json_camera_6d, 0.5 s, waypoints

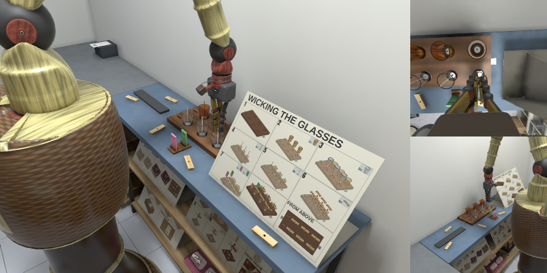R 52 -34 1054, -1 82 57, 61 45 -65, 1. Camera 666, 1 -82 -57
{"arm": {"position": [0.052, -0.034, 1.054], "rotation": [0.790, -0.342, 0.508, 0.613, 0.450, -0.650], "gripper": 0.001}}

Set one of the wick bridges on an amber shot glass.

{"arm": {"position": [0.052, -0.034, 1.053], "rotation": [0.790, -0.339, 0.510, 0.612, 0.453, -0.648], "gripper": 0.014}}
